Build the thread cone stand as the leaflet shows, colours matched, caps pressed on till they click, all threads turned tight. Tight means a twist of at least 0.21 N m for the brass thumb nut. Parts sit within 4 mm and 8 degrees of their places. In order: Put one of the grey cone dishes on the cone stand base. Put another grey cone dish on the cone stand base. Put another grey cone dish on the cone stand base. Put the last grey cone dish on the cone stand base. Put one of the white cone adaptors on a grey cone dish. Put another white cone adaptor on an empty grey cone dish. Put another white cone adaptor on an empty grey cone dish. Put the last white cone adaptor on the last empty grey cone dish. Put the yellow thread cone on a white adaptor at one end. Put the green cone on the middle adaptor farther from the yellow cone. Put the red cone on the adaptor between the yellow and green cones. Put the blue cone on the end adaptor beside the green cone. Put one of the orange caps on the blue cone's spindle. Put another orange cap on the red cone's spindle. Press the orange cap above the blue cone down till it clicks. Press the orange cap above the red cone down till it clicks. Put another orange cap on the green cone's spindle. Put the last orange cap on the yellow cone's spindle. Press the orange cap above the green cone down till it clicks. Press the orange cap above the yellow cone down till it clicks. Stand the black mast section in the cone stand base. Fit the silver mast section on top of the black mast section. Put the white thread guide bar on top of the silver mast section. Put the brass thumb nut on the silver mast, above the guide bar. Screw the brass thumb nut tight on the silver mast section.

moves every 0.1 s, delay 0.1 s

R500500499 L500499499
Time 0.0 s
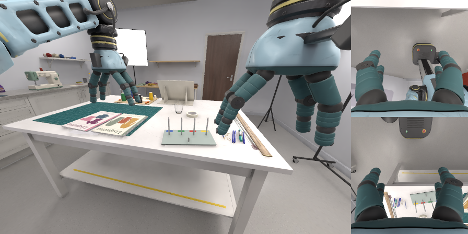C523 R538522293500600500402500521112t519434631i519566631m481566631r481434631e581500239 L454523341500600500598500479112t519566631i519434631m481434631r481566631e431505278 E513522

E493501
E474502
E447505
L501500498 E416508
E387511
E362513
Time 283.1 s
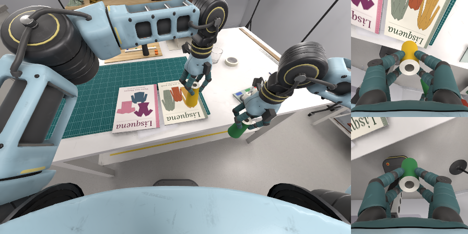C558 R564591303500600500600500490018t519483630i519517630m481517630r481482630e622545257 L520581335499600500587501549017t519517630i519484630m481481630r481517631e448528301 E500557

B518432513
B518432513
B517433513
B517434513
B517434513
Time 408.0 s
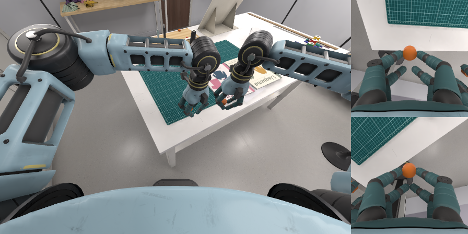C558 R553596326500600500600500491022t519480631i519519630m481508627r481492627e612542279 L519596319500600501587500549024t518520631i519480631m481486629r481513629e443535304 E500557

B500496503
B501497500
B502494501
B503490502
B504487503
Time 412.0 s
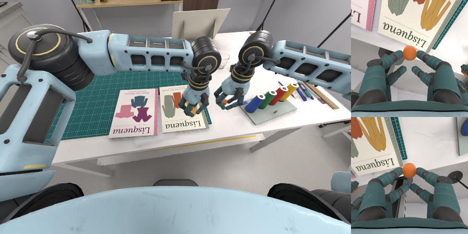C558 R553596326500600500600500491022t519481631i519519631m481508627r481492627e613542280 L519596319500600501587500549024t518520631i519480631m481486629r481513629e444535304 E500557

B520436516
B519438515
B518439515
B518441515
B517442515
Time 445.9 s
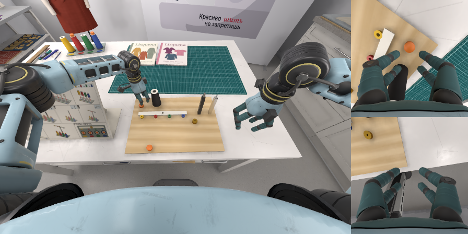C558 R565591301499600497599500485037t518474631i519526631m481526631r481474631e626545258 L456625359500600500445500584036t518526631i519473631m481474631r481526631e412549298 E500557

L499523498
L499522499
L499518499
L500512499
hold
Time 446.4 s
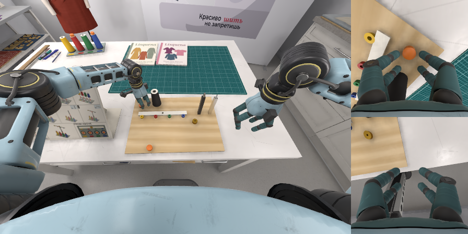C558 R565591301499600497599500485037t518474631i519526631m481526631r481474631e626545258 L456633359500600500445500584036t518526631i519473631m481474631r481526631e414553299 E500557

hold
hold
Lt500489500i500512500m500512500r500488500
hold
Lt500494500i500506500m500506500r500495500
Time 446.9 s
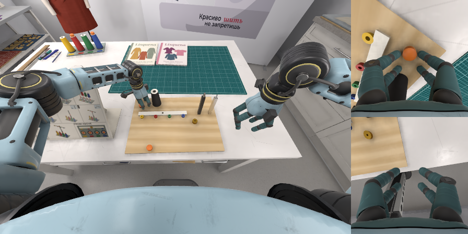C558 R565591301499600497599500485037t518474631i519526631m481526631r481474631e626545258 L456634359500600500446500584027t518521631i519478631m481478631r481521631e414554299 E500557

L499500499t500499499i500505498m500504498r500497498
Lt500496498i500511496m500507497r500494497
Lt500493497i500513495m500510496r500490496
Lm500508497r500492497
Lt500491498i500514496m500506498r500493498
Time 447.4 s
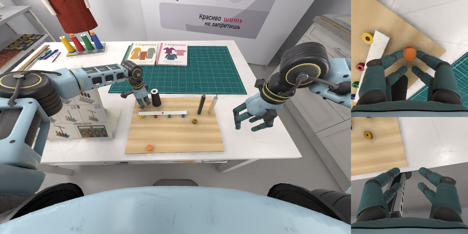C558 R565591301499600497599500485037t518474631i519526631m481526631r481474631e626545258 L456634359500600500445500584023t518520630i519480631m481489628r481511628e414554299 E500557

hold
Lr500498500
Lt500491497
hold
R497500499 L499498499
R487503497 L499490499e501492501
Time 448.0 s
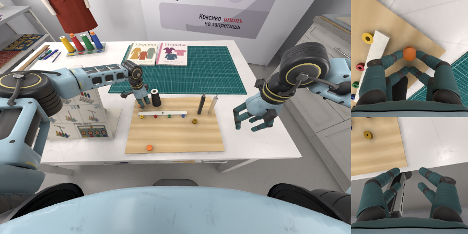C558 R565591301499600497599500485037t518474631i519526631m481526631r481474631e626545258 L456634359500600500445500584022t518519631i519480631m481493627r481507627e414554299 E500557

R473508495 L499478499
R454513493501501500500 L500460499
R440517491 L499443499
R431519489 L499430499
R427520488500501501500 L498422499
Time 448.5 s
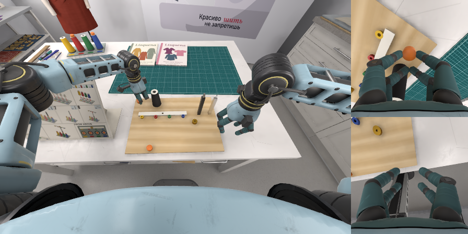C558 R546598299500600498599499484037t519474631i519526631m481526631r481473631e618544275 L456618359500600501445499584022t518519631i519480631m481493627r481507627e411546298 E500557

R426521488501502501500e443499561 L497419496
R426521488e435500556 L495420491499502500500
R426521488501502501500 L487431479499514500500
R426521487 L478445467499528500500
R426521488501501501500 L468464453499544500500e459488465
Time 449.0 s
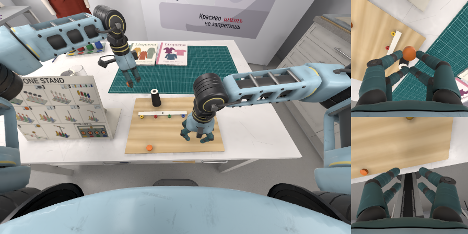C558 R515606295501600498598499482037t518474631i519526631m481526631r481473631e591544298 L452587353500600501457500590022t518519631i519480631m481493627r481507627e405534292 E500557

R426521488501501501500 L460480443500554500500
R426521488501502501500 L456491435500559500500
R427521488 L455497432499561501500
R428521489 L455499431499561501500
R433522490502501501500 L455501432499561501500
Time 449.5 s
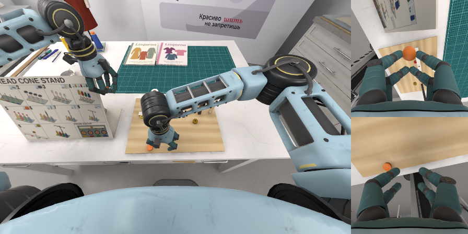C558 R488614291501600499598499480037t518474631i519526631m481526631r481473631e565548305 L437582331501600501528498596022t518519631i519480631m481493627r481507627e389535275 E500557

R450525492 L457506435499559501500
R469526494 L462512441499555501500
R487519497 L474522458499538501500
R496510500 L487528476498521501500
L496523490
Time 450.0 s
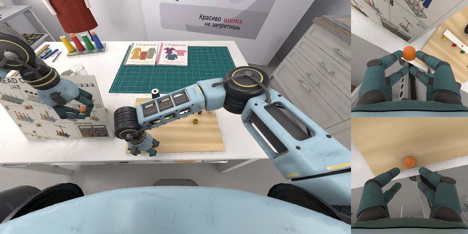C558 R471624288501600500598499480037t518473631i519526631m481526631r481473631e545554304 L421587308501600501586499552022t518519631i519480631m481493627r481507627e377546249 E500557

R501501501
L500504498500500500500
hold
hold
hold
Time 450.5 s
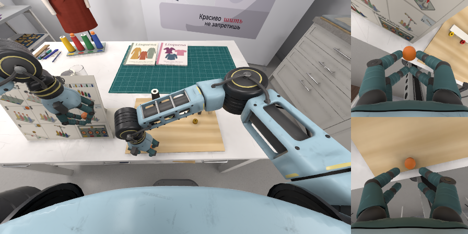C558 R471624289500600500598500480037t518474631i519526631m481526631r481473631e545555303 L420591306500600500587500548022t518519631i519480631m481493627r481507627e376548245 E500557

hold
hold
R502499500 L503499500
hold
R502499499
hold
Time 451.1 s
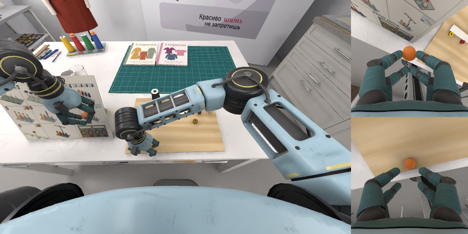C558 R471624289500600500598500480037t518474631i519526631m481526631r481473631e545555303 L420591307500600500587500548022t518519631i519480631m481493627r481507627e376548246 E500557

hold
R502507500500501500500
R502515501
R502522501
R502523500
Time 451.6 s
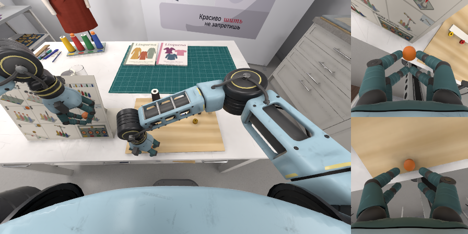C558 R471627289500600500598500479037t518473631i519526631m481526631r481473631e545556303 L420591307500600500587500549022t518519631i519480631m481493627r481507627e376548246 E500557

R501520499500500501500
R501515499
R501509498
hold
hold
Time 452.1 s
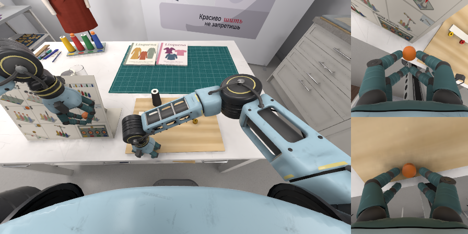C558 R471634289500600500598500479037t519474631i519526631m481526631r481473631e544559303 L420591307500600500587500549022t518519631i519480631m481493627r481507627e376548246 E500557

Rt500506500i500494500m500494500r500506500
Rt500512500i500488500m500488500r500512500
Rt500512500
Rt500504499i500494499m500495499r500505499
Rt500505497i500490496m500494497r500506497
Rt500507496i500485494m500491496r500509496
